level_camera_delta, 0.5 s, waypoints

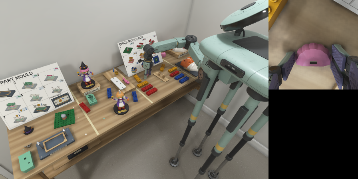R 109 823 1096, 0 100 0, 45 0 89, 60. Base. Camera 840, 0 67 74, 100 1 0

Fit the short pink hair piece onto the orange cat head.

R493439486500492500494 B500500500
